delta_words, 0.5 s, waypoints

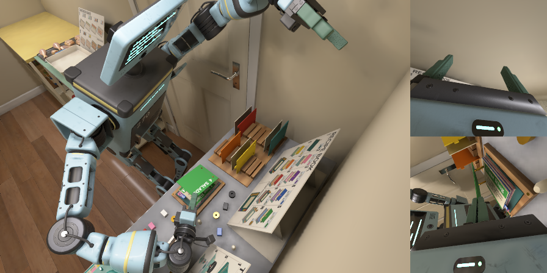R -126 724 312, 15 23 96, -18 96 -20, 1. L 231 224 417, 45 34 -83, -63 -54 -56, 110. Base. Camera 811, -9 77 63, 99 12 0

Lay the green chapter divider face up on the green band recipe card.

R down 6 tipnear 1 tipleft 1 close 1 L right 0 B500500500
